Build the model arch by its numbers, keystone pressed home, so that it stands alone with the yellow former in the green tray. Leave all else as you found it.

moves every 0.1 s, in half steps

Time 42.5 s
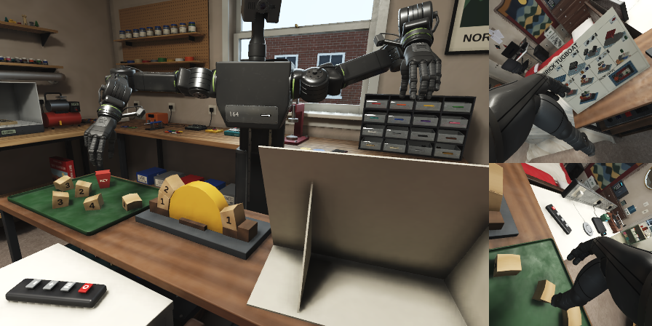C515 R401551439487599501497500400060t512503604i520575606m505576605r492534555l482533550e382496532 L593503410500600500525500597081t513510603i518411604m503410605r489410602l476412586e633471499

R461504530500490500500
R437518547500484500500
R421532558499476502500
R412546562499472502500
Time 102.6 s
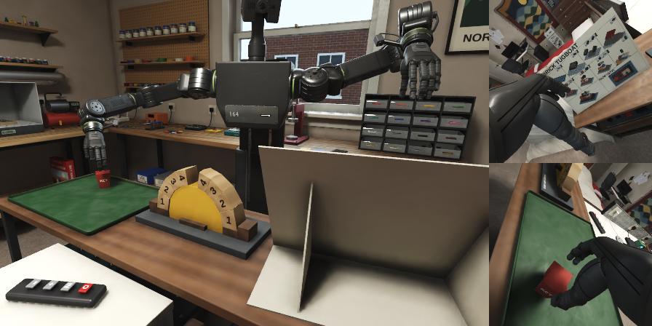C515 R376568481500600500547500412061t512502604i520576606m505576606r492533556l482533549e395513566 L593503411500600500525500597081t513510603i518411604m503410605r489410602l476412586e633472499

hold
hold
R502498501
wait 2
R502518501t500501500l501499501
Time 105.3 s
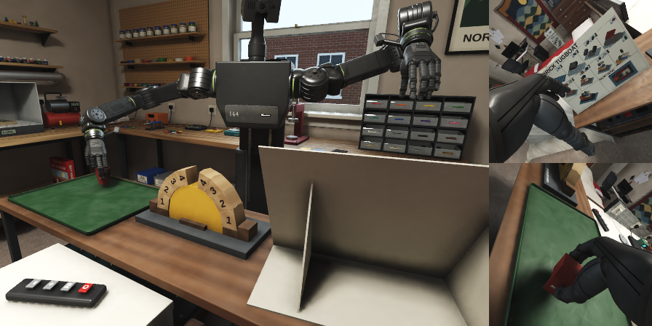C515 R376573481500600500546500411040t513513605i520565606m506566605r492533552l482533547e395514565 L593503411500600500525500597081t513510603i518411604m503411605r489410602l476412586e633472499

R533420478500510500500
R554410462500518500500r500500498l500500498
R573410446500524500500e496486500
R589418436498530499500e489486486
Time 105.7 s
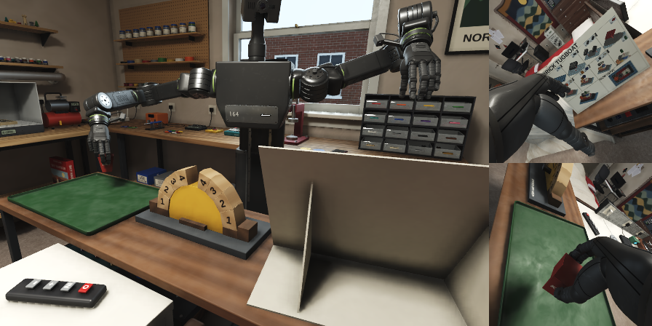C515 R385560474499600500537501407040t513513605i520565606m506565605r492533550l482533545e395511566 L593503411500600500525500597081t513510603i518411604m503410605r489410602l476412586e633472499

R598430430498532499500e481484471
R604438428499534497500t500508499r500501499l500501499e473476456
R605446424499534497500e464472441
R608452423498534499500
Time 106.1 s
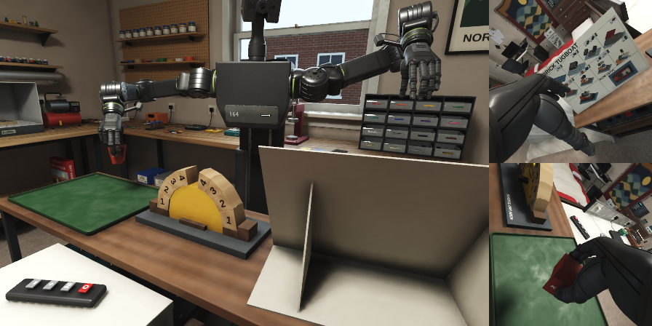C515 R401550462499600501519501402040t513512605i520565606m506565605r492534549l482534544e390508559 L593503411500600500525500597081t513510603i518411604m503410605r489410602l476412586e633472499

R609456421498534499500
R611460422498534499500r500501499
R612462421497534496500
R612466421498534499500
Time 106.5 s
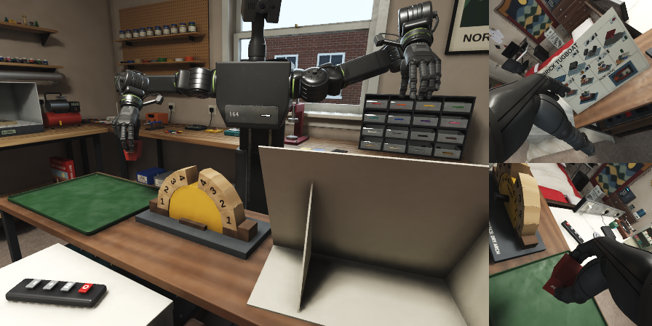C515 R419543449499600501500501400040t512512605i520565606m506565605r492535548l482534544e383499541 L593503410500600500525500597081t513510603i518411604m503411605r489410602l476412586e633472499

R612466421498534499500e493424326
R613468421498536499500e513420316
R613470421496536498500e536422315
R614470420496534498500e558420319
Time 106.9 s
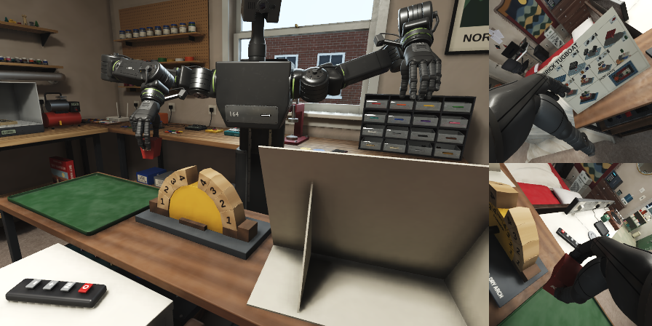C515 R437538435499600501481501402040t512512605i520565606m506565605r492535548l482534544e384487511 L593503410500600500525500597081t513510603i518411604m503411605r489410602l476412586e633472499

R614472420498534499500e583410327
R614476420498534499500e610394340
R613480421498534499500e635388358
R612488423497532501500e652394378
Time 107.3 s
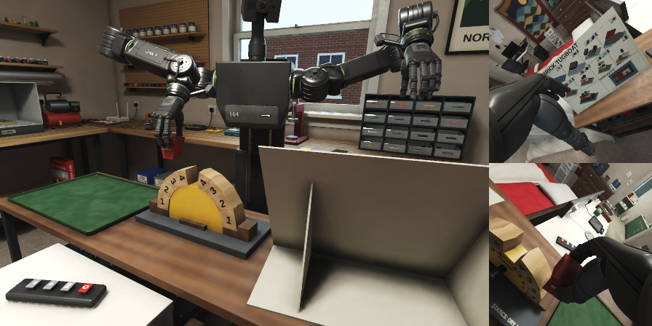C515 R456535421500600501462501407040t512512605i520565606m506565605r492535548l482534544e399471484 L593503410500600500525500597081t513510603i518411604m503410605r489410602l476412586e633472499

R610496424497530501500e656422393
R594510434497524501500e634462411
R569528453e591496435
R540532473
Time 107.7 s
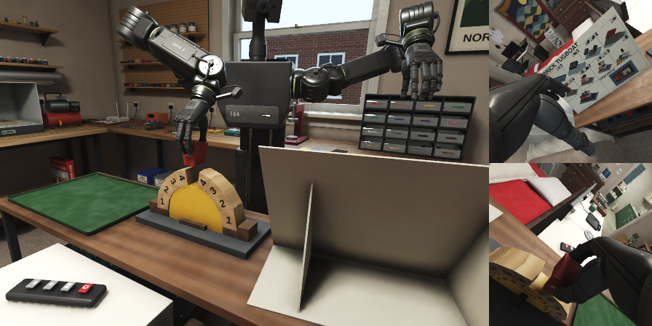C515 R471537410499600500451500413040t512512605i520565606m506565605r492535548l482534544e421462468 L594503410500600500525500597081t513510603i518411604m503411605r489410602l476412586e633472499

R517524488499502497500
hold
hold
hold
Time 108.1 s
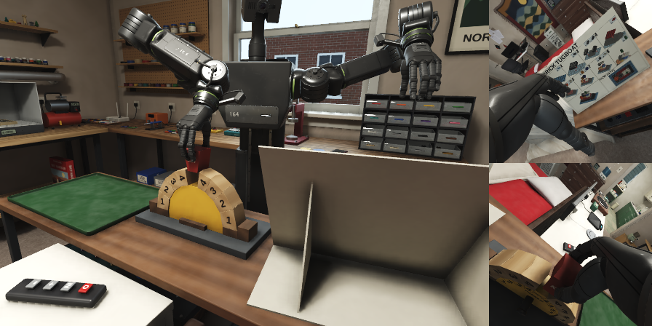C515 R472539409500600500450500413040t512512605i520565606m506565605r492535548l482534544e424463465 L593503410500600500525500597081t513510603i518411604m503411605r489410602l476412586e633472499

hold
Rt502508499
hold
R496498505
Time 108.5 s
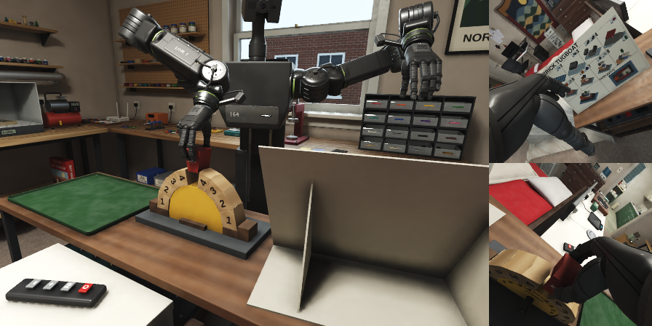C515 R472540409500600500450500413040t514512605i520565606m506565605r492535548l482534544e424463465 L593503410500600500525500597081t513510603i518411604m503411605r489410602l476412586e633472499

hold
hold
hold
hold
R498512504t500511499i499494499m499495499r499501500l500501500
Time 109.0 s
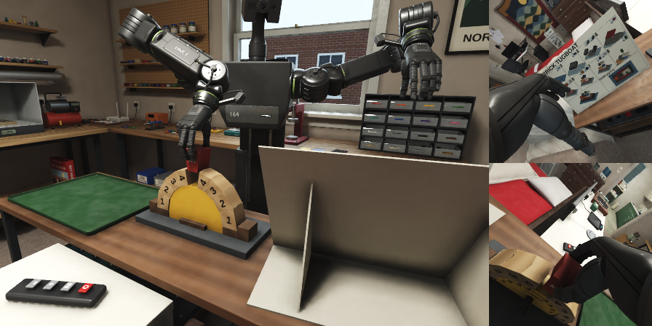C515 R472539409500600500450500413040t514512605i520565606m506565605r492535548l482534544e424463466 L594503410500600500525500597081t513510603i518411604m503411605r489410602l476412586e633472499

R496524503500498500500r499501499
R496534503l500501499
R497536501498496499500t500512498m500495499
R499534502
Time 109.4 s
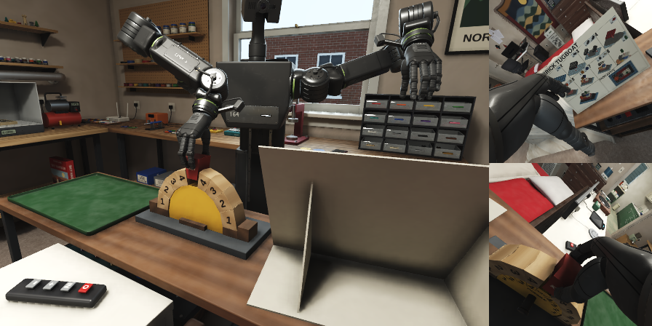C515 R471545409500600500452500412040t513513605i520565606m505565605r491536547l482535543e424466464 L593503410500600500525500597081t513510603i518411604m503411605r489410602l476412586e633472499

R499528502
R498522504
R498518504
R496514503
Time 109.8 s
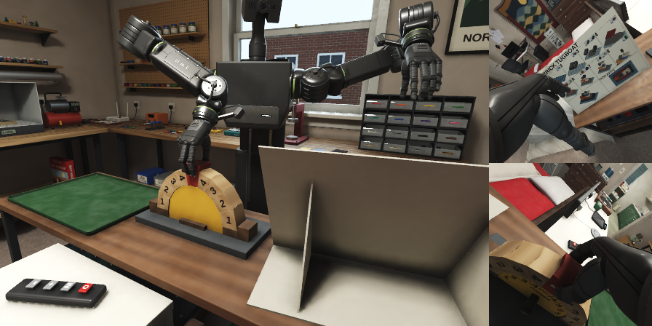C515 R471549409500600499452500412040t513513604i520565606m505565605r491536547l482535543e424469463 L594503410500600500525500597081t513510603i518411604m503410605r489410602l476412586e633472499

R496512503t499511499
hold
hold
hold
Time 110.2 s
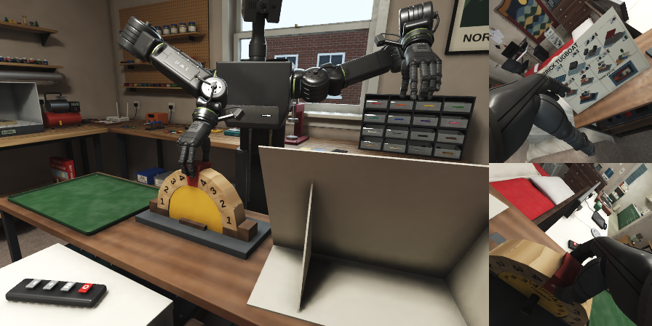C515 R471549409500600499452499412040t513513605i520565605m505565605r491536547l482535543e423469463 L594503410500600500525500597081t513510603i518411604m503411605r489410602l476412586e633472499

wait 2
Rt499506500i500497500m500498500e505496498
R498502504t501500500i500499500m500499500
Rt500499500i500501500m500501500
R498496504t500499500i500502500m500502500
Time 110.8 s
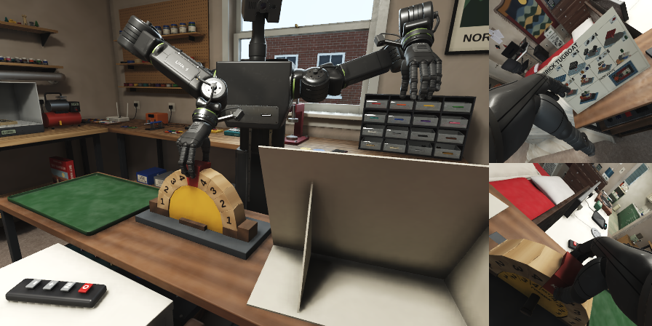C515 R471550409500600499452500412042t513511605i520566606m505566605r491536547l482535543e424469463 L593503410500600500525500597081t513510603i518411604m503411605r489410602l476412586e633472499

R498476504t500498500i500503500m500503500
R500452504t500497500i500503500m500503500
R503428508503490504500t500494500i500507500m500507500r500500501l500498502
R506418514505480509500r500498505l500499502
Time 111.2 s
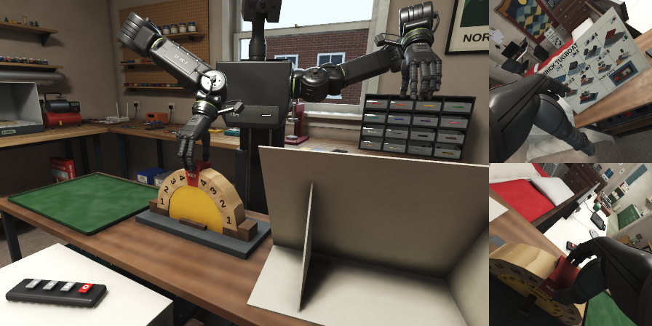C515 R471544409500600500453500412050t513508605i520570606m505570605r491536547l482535543e423466464 L593503410500600500525500597081t513510603i518411604m503410605r489410602l476412586e633472499

R513428524506470514500r500499504l501498505e502454528
R521450535507462517500l500500503e507460521
R526476543507458519500r500500502l500500502
R529494550506456520500l500500501
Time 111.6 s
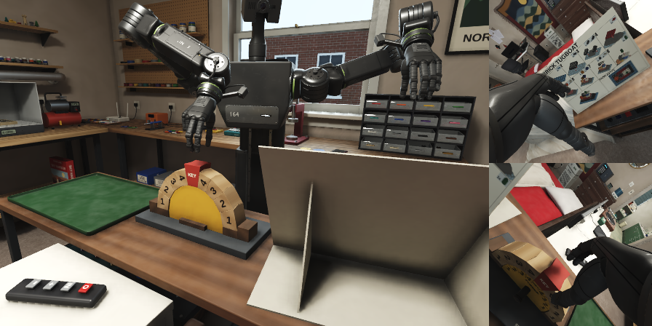C515 R474534414491600502471500404057t513505605i520574606m505574605r491535552l481534547e424459468 L594503410500600500525500597081t513510603i518411604m503410605r489410602l476412586e633472499

R528508551506456520500r500500502l501500501
R528516551503456521500l501500501
R528522551501456521500r500500502l500500501
R528524551500456522500l500500501e526492492
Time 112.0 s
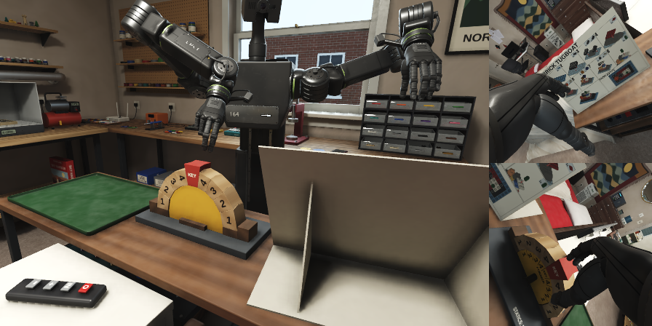C515 R479536422478598501496500400057t513504605i520574606m505574605r491534554l482533549e426457468 L593503410500600500525500597081t513510603i518411604m503410605r489410602l476412586e633472499

R527528551499456521500l500500501e529492492
R525530550499456521500r500499501e530494488
R524534547497456521500e530500483
R523538544497456521500e529504481
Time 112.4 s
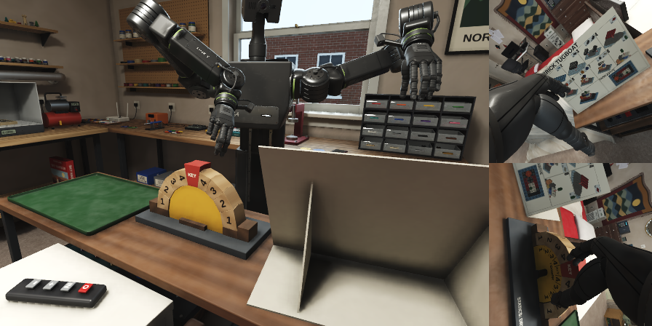C515 R483541429467594493521500402057t513504605i520574606m505574605r491534556l482533549e431456466 L594503410500600500525500597081t513510603i518411604m503411605r489410602l476412586e633472499

R520542541495456520500e533512478
R518546537493456519500e534518476
R513550528491456518500
R507554521490456517500
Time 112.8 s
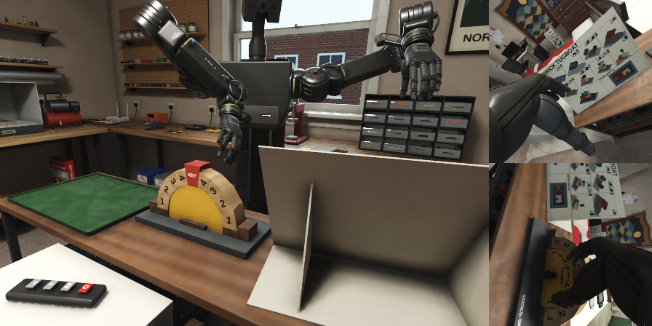C515 R486549435460589480545500410057t513504605i520574606m505574605r491533556l482533549e436459463 L594503410500600500525500597081t513510603i518411604m503410605r489410602l476412586e633472499

R500556509490456517500e499554471
R495556497487454518500e474574472
R488554488485456517500e449586477
R483552481486456515500e439586488
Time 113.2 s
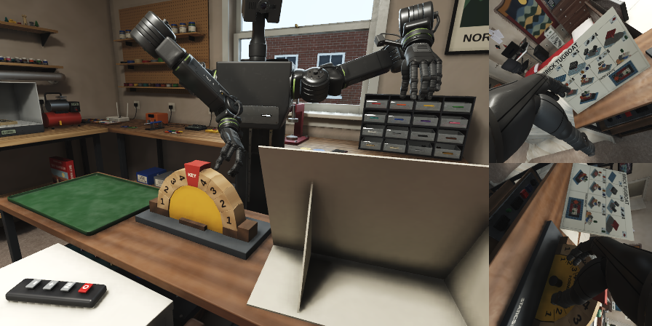C515 R486558434458583464566500425057t513504605i520574606m505574605r491533556l482533549e434469458 L594503410500600500525500597081t513510603i518411604m503410605r489410602l476412586e633472499

R478548476484456515500e445568498
R476546471485456513500e441560507
R473544465484462510500e438566514
R473542460487468509500e431568520
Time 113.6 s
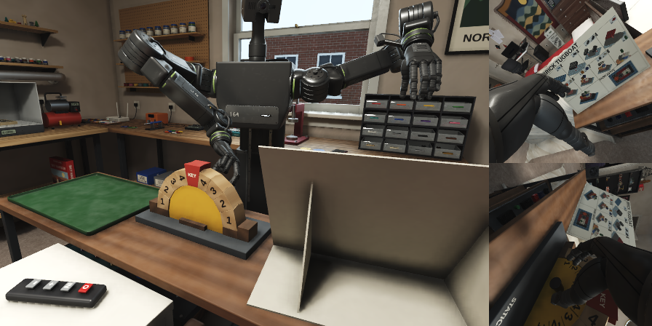C515 R483565428463576447582501443057t513504605i520574606m505574605r491533556l482533549e424480458 L594503410500600500525500597081t513510603i518411604m503410605r489410602l476412586e633472499

R476530471e449554518
R485516484e470532512
R494506495497496501500e487510505
hold
